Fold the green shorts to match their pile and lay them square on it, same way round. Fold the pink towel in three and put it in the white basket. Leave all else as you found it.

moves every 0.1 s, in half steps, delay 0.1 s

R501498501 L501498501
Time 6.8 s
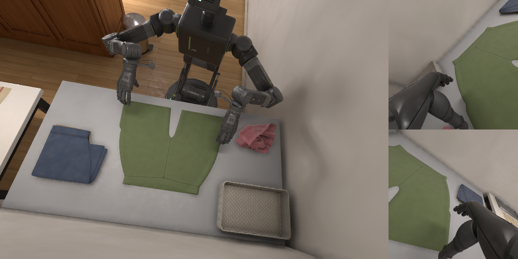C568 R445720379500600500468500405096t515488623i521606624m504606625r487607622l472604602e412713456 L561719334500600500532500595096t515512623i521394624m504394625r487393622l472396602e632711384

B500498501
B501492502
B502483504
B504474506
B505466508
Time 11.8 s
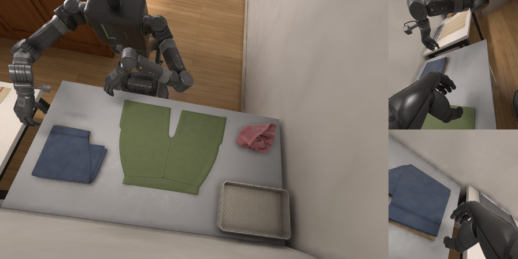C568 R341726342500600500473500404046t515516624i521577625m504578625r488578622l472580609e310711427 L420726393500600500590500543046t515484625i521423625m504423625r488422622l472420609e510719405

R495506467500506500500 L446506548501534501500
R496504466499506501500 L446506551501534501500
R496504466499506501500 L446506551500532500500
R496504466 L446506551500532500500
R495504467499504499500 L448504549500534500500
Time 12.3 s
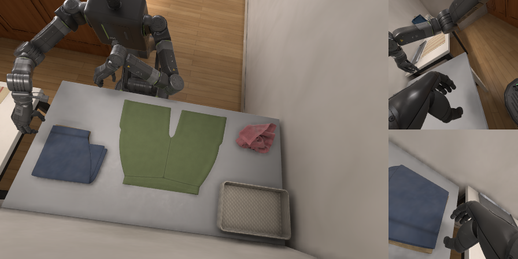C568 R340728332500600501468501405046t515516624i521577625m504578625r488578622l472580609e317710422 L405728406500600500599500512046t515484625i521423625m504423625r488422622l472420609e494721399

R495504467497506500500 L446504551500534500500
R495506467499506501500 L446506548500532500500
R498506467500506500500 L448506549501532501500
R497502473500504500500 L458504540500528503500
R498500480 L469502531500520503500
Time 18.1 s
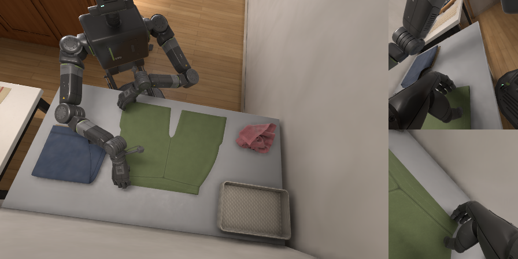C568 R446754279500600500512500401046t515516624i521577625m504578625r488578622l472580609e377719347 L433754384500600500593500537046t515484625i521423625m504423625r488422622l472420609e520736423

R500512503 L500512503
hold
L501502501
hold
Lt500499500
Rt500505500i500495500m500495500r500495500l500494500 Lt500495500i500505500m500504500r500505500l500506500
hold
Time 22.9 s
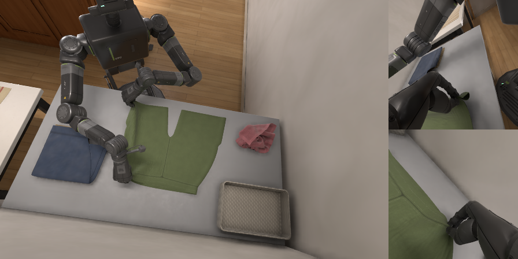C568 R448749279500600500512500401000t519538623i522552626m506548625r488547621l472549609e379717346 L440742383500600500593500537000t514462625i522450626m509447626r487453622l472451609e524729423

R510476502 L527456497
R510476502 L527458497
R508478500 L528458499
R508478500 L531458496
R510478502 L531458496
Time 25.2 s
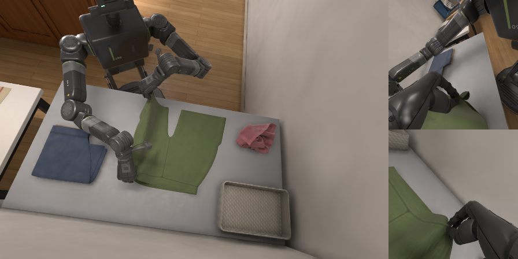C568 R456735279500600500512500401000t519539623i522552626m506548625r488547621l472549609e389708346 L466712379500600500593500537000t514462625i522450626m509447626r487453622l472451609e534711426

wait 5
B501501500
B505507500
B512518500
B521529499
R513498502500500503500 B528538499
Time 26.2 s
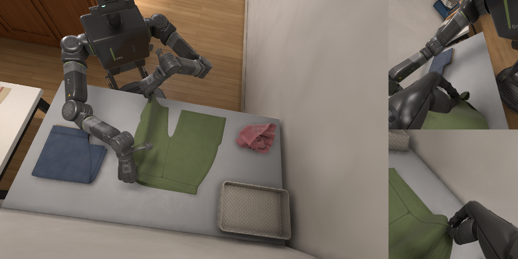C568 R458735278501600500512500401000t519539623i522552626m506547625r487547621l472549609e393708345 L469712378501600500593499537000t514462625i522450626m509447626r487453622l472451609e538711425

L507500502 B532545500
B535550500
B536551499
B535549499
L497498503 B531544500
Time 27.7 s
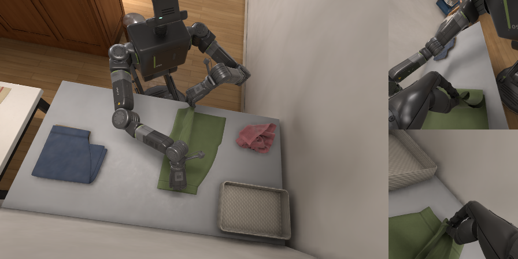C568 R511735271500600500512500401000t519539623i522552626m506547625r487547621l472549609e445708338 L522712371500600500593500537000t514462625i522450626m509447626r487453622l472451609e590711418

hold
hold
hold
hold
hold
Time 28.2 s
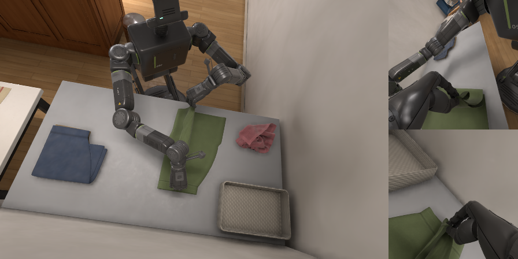C568 R512735271499600500512500401000t519539623i522552626m506547625r488547621l472549609e445708338 L523712371500600500593500537000t514462625i522450626m509447626r487453622l472451609e591711418

hold
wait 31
R498496504 L497498503 B501501499
R497496505 L494498505 B502502498
R497498505500498500500 L493498507500498500500 B503504498
R495498507 L491498508 B504506497
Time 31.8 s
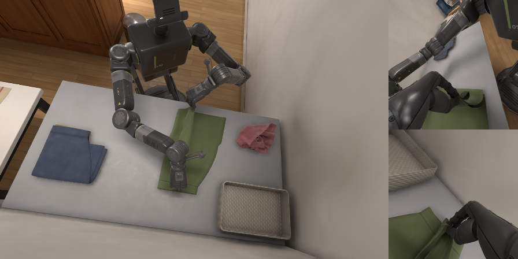C568 R511735271499600500511500401000t519539623i522552626m506547625r487547621l472549609e445708338 L522712371500600500593500537000t514462625i522450626m509447626r487453622l472451609e591711417

R494496508 L488498511 B506507495
R492496509500498500500 L485498511500498500500 B507508494
R491498508 L482498510 B508509494
R491498511500496500500 L481498512500496500500 B508510494
R492496512 L481496515 B509511493
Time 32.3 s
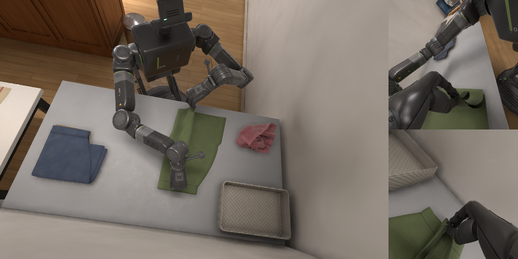C568 R511735271499600500511500401000t519539623i522552626m506547625r488547621l472549609e445709337 L522712371500600501593500537000t514462625i522450626m509447626r487453622l472451609e594711413

R488496513500496500500 L476496516500496500500 B509512492
R489496512 L478498514500496500500 B510512492
R488498513500496500500 L476498516 B510513492
R489498512500496500500 L476498516499496501500 B510513492
R489498512500496500500 L476498516 B510512491
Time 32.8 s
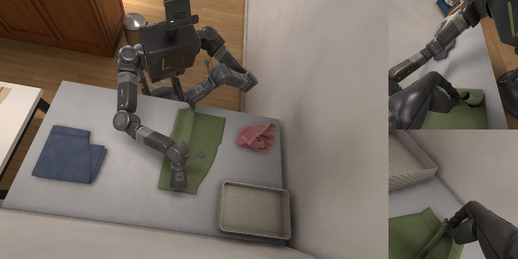C568 R512735271500600500512500401000t519539623i522552626m506547625r487547621l472549609e445710336 L523712371500600501593499537000t514462625i522450626m509447626r487453622l472451609e599711406

R491496514 L478498514500496500500 B510512492
R487496512500498500500 L477496513 B510512492
R489498512500496500500 L479498513500496500500 B509511493
R492496512 L481498515 B508510493
R491498511500496500500 L482498513500498500500 B507509494
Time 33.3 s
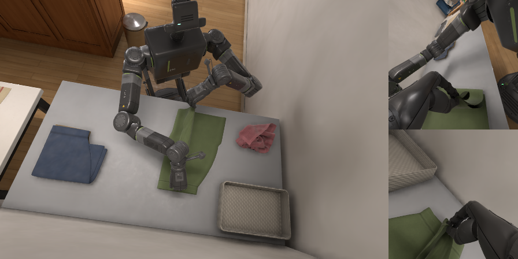C568 R512735271500600500511500401000t519539623i522552626m506547625r487547621l472549609e445712336 L523712371500600500593500537000t514462625i522450626m509447626r487453622l472451609e604710398

R492496509 L485496511500498500500 B506508495
R494498508 L487498509 B506507496
R495498507 L490498507500498500500 B505506496
R497498505500498500500 L493498507 B503504497
B502503498
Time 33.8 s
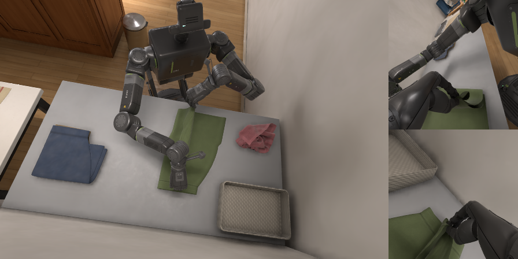C568 R512735271500600500511500401000t519539623i522552626m506547625r487547621l472549609e446713336 L523712371500600501593500537000t514462625i522450626m509447626r487453622l472451609e606709393

hold
hold
L499498501
R500496503
L500498503
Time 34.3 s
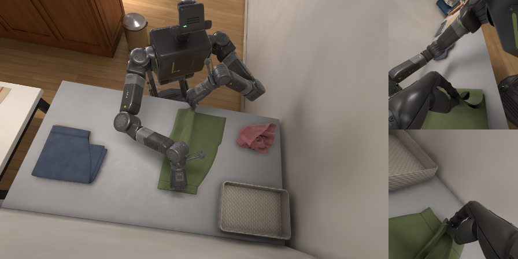C568 R512735271500600500512500401000t519539623i522552626m506547625r488547621l472549609e446713336 L523712371500600501593500537000t514462625i522450626m509447626r487453622l472451609e607709392

hold
hold
hold
hold
R504500502500500503500 L510502502500500503500
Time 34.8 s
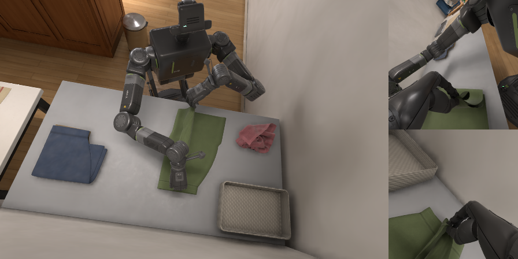C568 R512735271500600500512500401000t519539623i522552626m506547625r487547621l472549609e446713336 L522712371500600501593500537000t514462625i522450626m509447626r487453622l472451609e607709392

R510502502501500507500 L521508500501500507500
R515504502501502513500 L537516496502502514500
R518506500501502516500 L547520496502502517500
R520510501502502517500 L551524497502502520500
R518510500502502517500 L548524497502502520500
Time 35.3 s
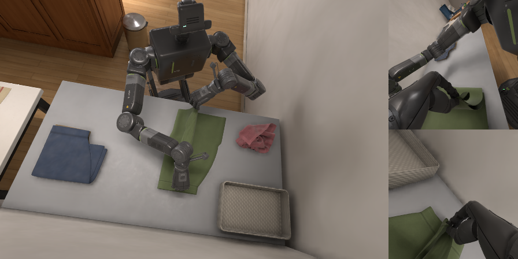C568 R514737271492600501511502401000t519539623i522552626m506547625r487547621l472549609e450711335 L528715370492600502593507536000t514462625i522450626m509447626r487453622l472451609e612716399

R517508501502502517500 L546526497503502519500
R517510501502502517500 L544528495502502517500
R517512501502502517500 L544530495502502517500
R516512499502502517500 L543530497502502520500
R514512501502502517500e542482502 L543532497502502520500
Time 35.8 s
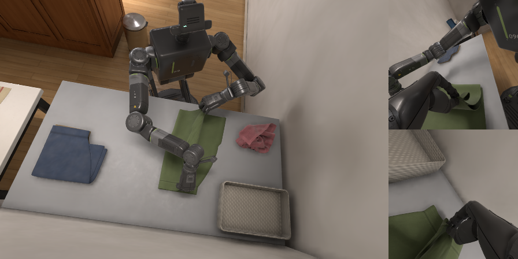C568 R518740270476597503508505400000t519539623i522552626m506548625r487547621l472549609e463708335 L541723369474596504591523534000t514463625i522450626m509447626r487453622l472451609e620731417

R513512499502502517500e541478504 L540534497502504517500
R513512499502500514500e541480504 L537534496502504514500
R513514499501500513500e539488505 L534534496501502513500
R510514499499500511500e538490504 L534536496502500511500
R511516501501502510500e538492506 L533538498501502510500
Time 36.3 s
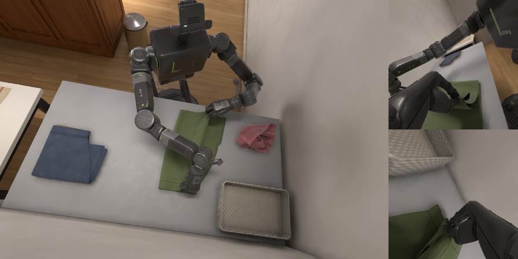C568 R521744270464593505507508401000t519539623i522552626m506547625r487547621l472549609e471704336 L549731368461592505588535532000t514463625i521450626m509447626r487453622l472451609e622737426

R510516499501502510500e539492508 L533538498501502510500
R508516500502500511500e542494511 L533540498501502510500
R508516500502500511500e543496512 L531542499501502510500
R508516500501500510500e543498512 L528544499501502510500
R508518500499500511500 L527546497501502510500
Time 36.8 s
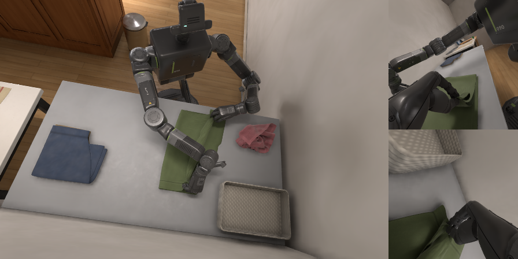C568 R524749270454589507505510401000t519539623i522552626m506547625r487547621l472549609e482702339 L558743367452587507584544531000t514463625i521450626m509447626r487453622l472451609e621744436

R507518499499500511500 L527544497500500508500
R506516500500500508500 L520538498501500507500
R501510501500502506500 L516526499501500504500
L506514500
R497500503
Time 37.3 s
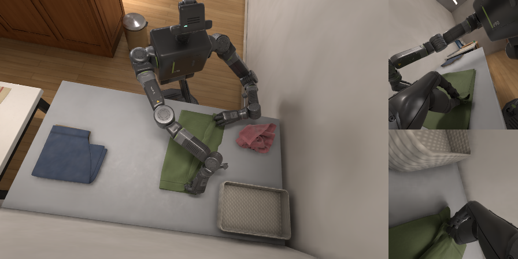C568 R525753269448585507503510401000t519539623i522552626m506547625r487547621l472549609e490703342 L564752366446584508581549531000t514463625i521450625m509447626r487453622l472451609e620747439

hold
L499496501
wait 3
R496498501 L497496500
hold
hold
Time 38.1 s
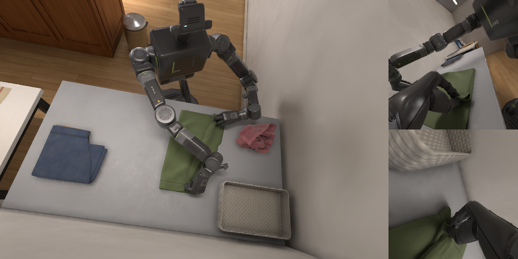C568 R525753269448585507503510401000t519539623i522552626m506547625r487547621l472549609e490703342 L564752366446584508581549531000t514463625i521450625m509447626r487453622l472451609e620747439

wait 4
Rt501534483i496475488m499490495r500501501l500501500 Lt506459478i497522489m496513493r500499500l500499500
Rt499519492i498489495m499501498r499509502l499507501 Lt504475488i499509495m496504496r499491501l499493501
Rt496495500i499509500m499515501r499521502l499519501 L500496500t502502498i500488500m498488499r499479501l498481501
Rt495481501i499517499m498525501r500522501l500525500 Lt501519500i499477500m499478500r500477501l500475500
Rt495478501i499521498m498520500r501513499l501518499 Lt501523501i499477500m499481500r501486499
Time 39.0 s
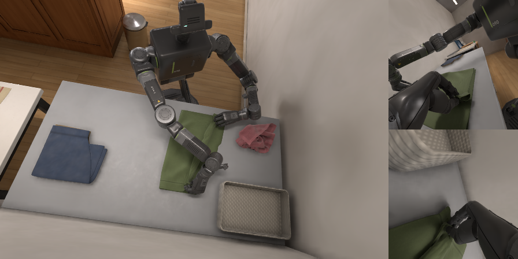C568 R525753269448585507503510401000t519539623i522555627m506553625r487557623l471557610e490703342 L564752366446584508581549531001t514461624i522447625m505443625r486443623l471443610e620747439

Rt498483501m498514499r501508498l502509499 Lt500517501r501491499l502492499
Rt500494500i500507500m499505500r500505499l501503499 Lt500505500i500496500m500498500l501497499
Rt501500500m500502500
Rr500502500l500501500 Li500501500m500501500
Ri500499500
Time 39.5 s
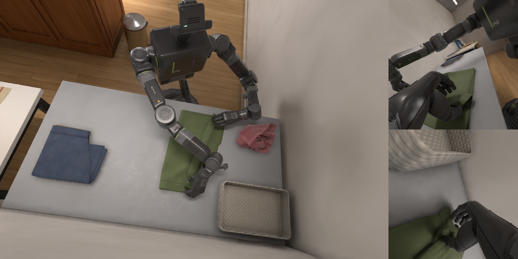C568 R525753269448585507503510401040t515519624i521575625m504575625r487575622l472577609e490703342 L564752366446584508581549531041t515481625i521425626m504426626r487425622l472424609e620747439

hold
R499498501 L499498501
R499496501 L501496501
hold
R499494501 L503494500
hold
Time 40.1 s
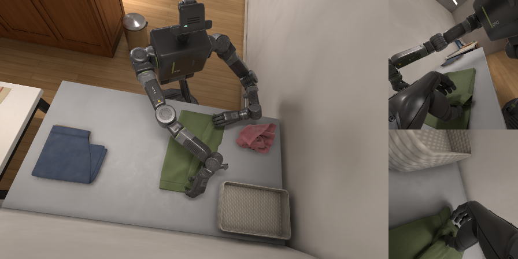C568 R526752269448585507503510401040t515519624i521574625m504575625r487575622l472577609e490703342 L565752366446584508581549531041t515481625i521426626m504426626r487425622l472423609e620747439

Re510490502 L503494500
R497496503
R501494501 L504496499
R507494502502498496500 L517498498
R518490502502496493500 L536496495
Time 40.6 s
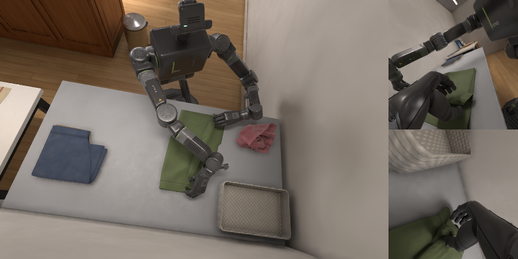C568 R526752269448585507503510401040t515519624i521574625m504575625r487575622l472577609e491702343 L566751366446584508581549531041t515481625i521426626m504426626r487425622l472423609e620746439

R525482501501494489500 L553492493
R530478503501494483500 L557488492
R518472505502492482500 L546484494500498494500
R505470509501490480500 L527480494502494490500
R495462512501488480500 L513470491502486482500
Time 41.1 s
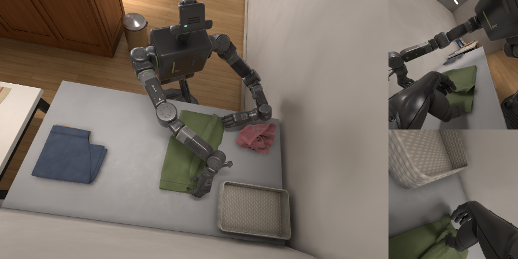C568 R533748269458590506510512401040t515519624i521574625m504575625r487575622l472577609e491699343 L578749364448585507582548532041t515481625i521426626m504426626r487425622l472423609e622743438

R489458518501488477500 L506462486504482475500
R490454522501488477500 L504456483504480472500
R487452522501486477500 L501452480504480475500
R489452523501486477500 L497450479504480475500
R486452523501486480500 L493452477504480475500
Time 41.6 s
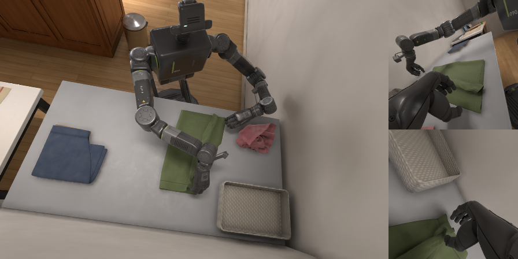C568 R532736274477597503525508403040t515519624i521574625m504575625r487575622l472577609e467696335 L581739359467594504583527548041t515481625i521426626m504426626r487425622l472423609e627733435

R484456527501486483500 L490454477504478478500
R481458527501484486500 L490456477501476480500
R480462529502484487500 L489458475500474482500
R478464530501484489500 L489458472501472483500
R474464534501484489500e448508501 L486458469501472483500
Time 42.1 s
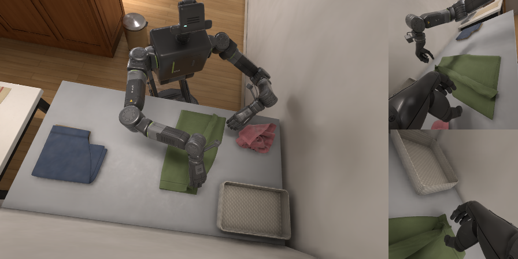C568 R528726281489599501538505408040t515519624i521574625m504575625r487575622l472577609e452695334 L580728352484599501574511566041t515481625i521426626m504426626r487425622l472423609e628725427

R471466534501482489500 L485458468501472483500
R468466536501482489500 L481458466500472482500
R468466536501484489500 L482458468499474484500
R473474530500488492500 L483466475499478487500
R482482522500492494500 L487478482500484492500
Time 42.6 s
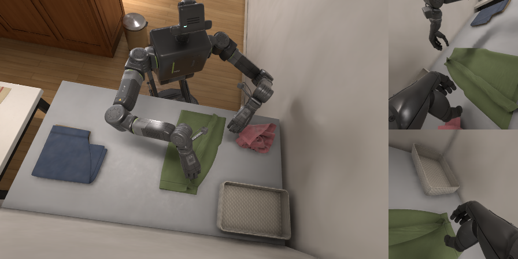C568 R521719289498600500551501414040t515519624i521574625m504575625r487575622l472577609e439696335 L576719344497600500558502581041t515481625i521426626m504426626r487425622l472423609e626716416

R492492512 L495488491
R497496505 L499496499499498499500
hold
L500498503
hold
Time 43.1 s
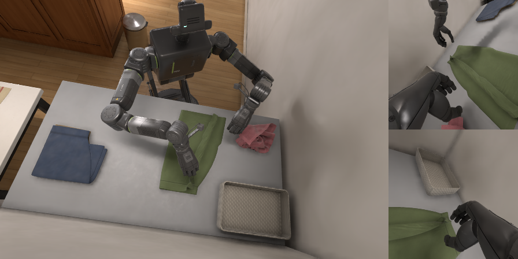C568 R520718290499600500552500415040t515519624i521574625m504575625r487575622l472577609e437696336 L576718342499600500555501583041t515481625i521426626m504426626r487425622l472423609e625715414

hold
hold
R501496501500498500500
hold
R501496501
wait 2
R499498501500506500500t500498500i500501500m500501500r500501500l500502500 L490498507m500499500r500499500l500499500e500494500
R496500501500510500500t500493500i500507500m500507500r500507500l500506500 L478498509t500506500i500494500m500494500r500494500l500493500
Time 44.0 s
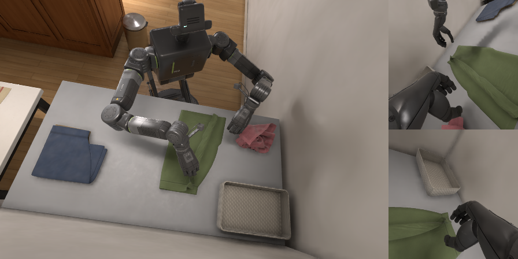C568 R520718290499600500553500415040t515519624i521574625m504575625r487575622l472577609e437696336 L576718342499600500555501583041t515481625i521426626m504426626r487425622l472423609e625714414

R494500503499516499500t500487500i500512500m500512500r500512500l500512500 L464500514t500512500i500488500m500488500r500488500l500488500
R494504503499522499500t500484500i500516500m500516500r500516500l500514498 L454504517t500516500i500484500m500484500r500485500l500485499
R494504503500524500500t500483500i500517500m500517500r500516500l500513496 L451506520501502499500t500517500i500483500m500483500r500483500l500486496
R494506503499524501500t500483499i500517499m500517500r500517500l501510496 L452506519t500517499i500487500m500483499r500486499l500487495
R494508503499524501500t500486499i500512499m500514500r500510500l499513494 L455508516t500515498i500487498m500486499r500486499l500489495
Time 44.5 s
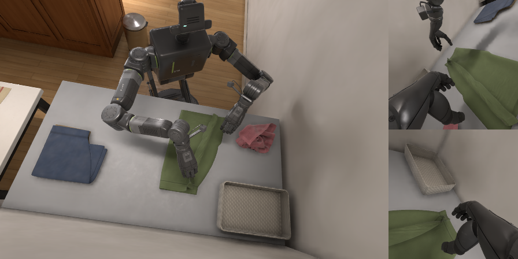C568 R519719290500600500538500408082t515499624i521596626m504595625r487596622l473593608e438696335 L566719346500600500556500583081t515501625i521405626m504405626r487405622l472404606e623715412

R494512503499524499500i500507499r500508499l499510495 L458512516i500491498r500490500l500494497
R496514501499524499500 L458514516m500496500
R496516501500522500500 L461514516500502500500
R497516503499522501500 L464516516
R497518503499524501500r500501500 L465520515
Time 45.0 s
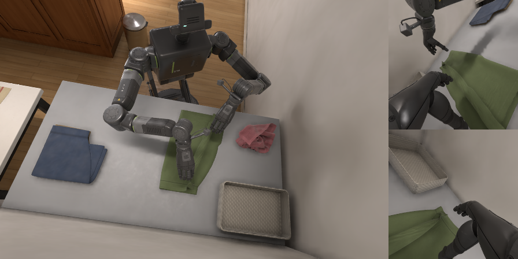C568 R518722290500600499520499402096t515488623i521606624m504606625r487606621l472604602e439697335 L556722349500600500556500583096t515513623i521394624m504394625r487393622l472396603e621717409

R497520503499524501500 L467522514
R496522501500524500500 L469522514
R497522503499524499500 L472522514500502500500
R497522503499524499500 L474524513
R497524503500522500500 L477526510
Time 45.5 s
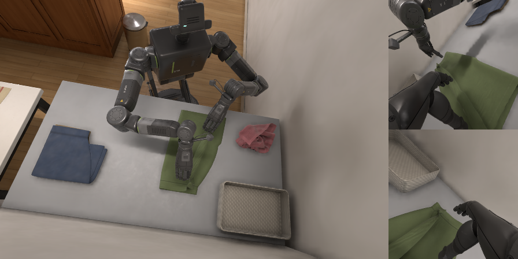C568 R517729290500600498497498400096t515488623i521606624m504606625r487607621l472604602e443699335 L548729352500600500557500582096t515513623i521394624m504394625r487393622l472396602e618721407

R497526503499522501500 L480526510
R500528503499524501500 L482526510
R500528503500524500500 L484528512
R499530501500518500500 L485530511500502500500
R499534501500512500500 L487534509
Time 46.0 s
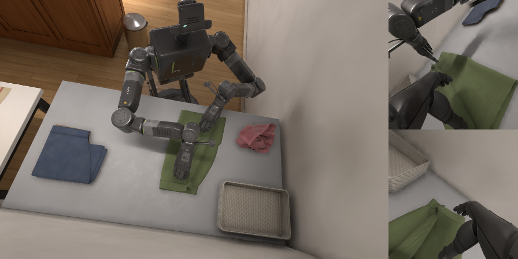C568 R517735290499600498479498402096t515488623i521606624m504606625r487607621l472604602e446702334 L543735354500600500557500582096t515513623i521394624m504394625r487393622l472396602e617724408

R500540503e500504500 L490540507
R500546503 L491548508
R499552501 L493554507
R501558501 L493558507
R501550501 L497550505
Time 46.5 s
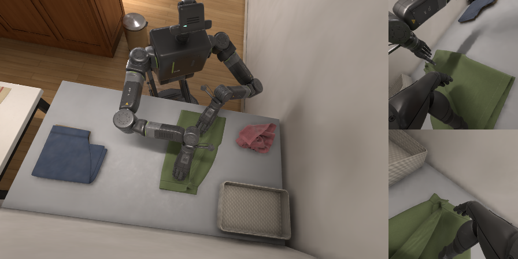C568 R517748290499600498474498404096t515488623i521606624m504606625r487607621l472604602e447706335 L540748356500600501558499581096t515513623i521394624m504394625r487393622l472396602e616733412

R501536501 L498538504
R507518499 L510518499
R516504497 L517506495
R522498494 L525498491
R522498494 L526498490
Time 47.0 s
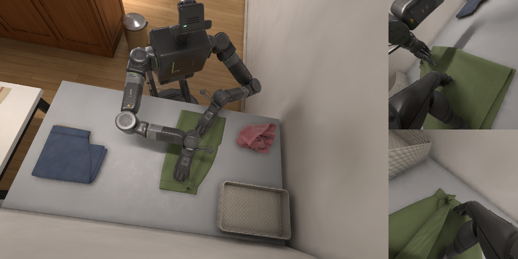C568 R518755289499600498474498404096t515488623i521606624m504606625r487607621l472604602e448708335 L542755356500600501558499581096t515513623i521394624m504394625r487393622l472396602e617735415

R522498494 L525496489
R522496494 L522496491
R522496494 L523498493
R520498495 L525498491
R520498495 L525498491
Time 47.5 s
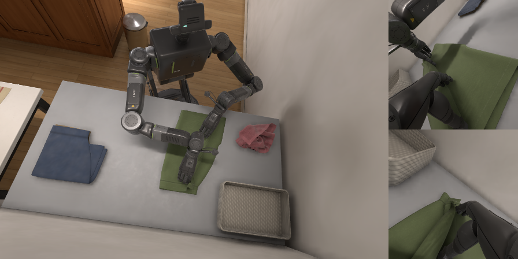C568 R524755287499600498474498404096t515488623i521606624m504606625r487607621l472604602e455708335 L549755353500600501558499581096t515513623i521394624m504394625r487393622l472396602e620734419

R522498494 L523498490
R522496494 L523498490
R522498494 L523498490
R520498493 L525498491
R519498494 L522500491t500499500
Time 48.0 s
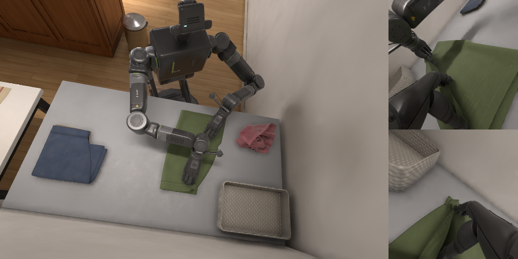C568 R530755286499600498474498404096t515488623i521606624m504606625r487607621l472604602e461708335 L555755350500600501558499581096t515513623i521394624m504394625r487393622l472396602e622732421

R511496498 L514498495
L504498499
R499498501
hold
hold
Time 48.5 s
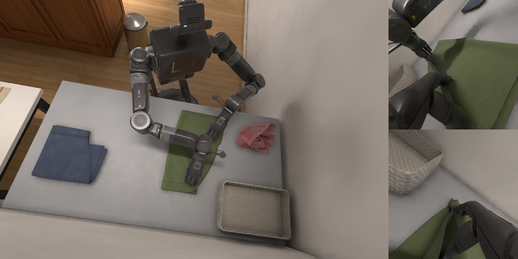C568 R532755285499600498474498404096t515488623i521605624m504606625r487607621l472604602e463707335 L558755349500600501558499581096t515512623i521394624m504394625r487393622l472396602e622732421

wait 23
R508498503499502499500 L510498496
R518496505497504500500 L520498493
R525496507499506501500 L528498489
R528496507499506501500 L526498490
R525498507500506500500 L526498490
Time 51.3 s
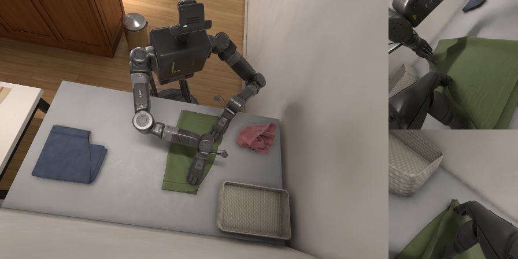C568 R535755285499600497471497404096t515488623i521606624m504606625r487607621l472604602e467707335 L561755347500600500558500581096t515512623i521394624m504394625r487393622l472396602e623732422

R525498507499506499500 L526498490
R525496507 L523498490
R525496507499504501500 L523498490499498501500
R524496508499506501500 L522498491
R524498508 L522498491
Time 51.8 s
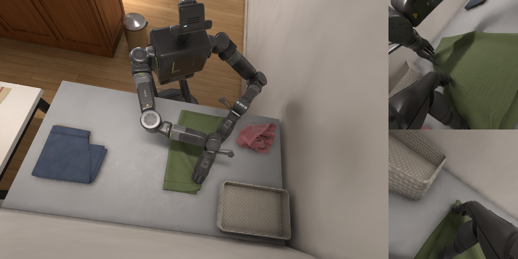C568 R543755287498600496466496406096t515488623i521606624m504606625r487607621l472604602e477707338 L568755344500600500558500582096t515512623i521394624m504394625r487393622l472396602e625730425

R525498507499504499500 L522498491
R525496507500504500500 L522496491
R525496507500504500500 L520498493
R525496507500504500500 L519496491
R525498507 L519496491
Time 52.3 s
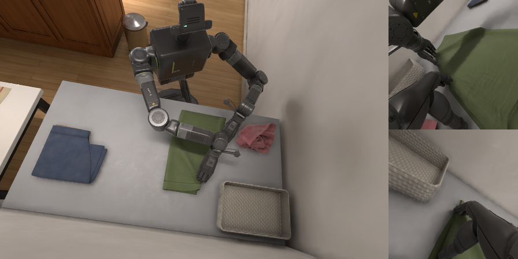C568 R549754289498600496463496407096t515488623i521606624m504607625r487607621l472604602e483706340 L573755342499600500558500582096t515512623i521394624m504394625r487393622l472396602e626730425

R524498508500502500500 L519496491
R524498508500504500500 L517496492
R524494508 L516494494
R515484508500500497500e518482505 L513482496
R504470507501496499500e500468497 L510468502e507480496
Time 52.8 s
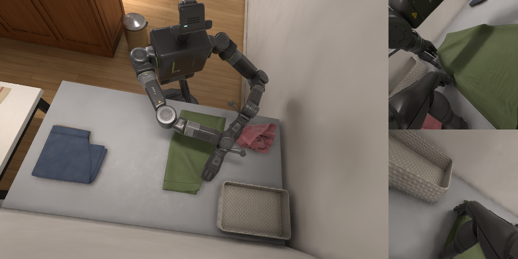C568 R556754291498600497461496408096t515488623i521606624m504606625r487607621l472604602e492704343 L579754340499600500557500582096t515512623i521394624m504394625r487393622l472396602e626728425

R497452508501492499500e489456491 L508450506
R495440510503490497500 L508438509
R494436508504486499500 L507434507
R491440505504484499500 L504440507
R487444504501478499500 L501446507
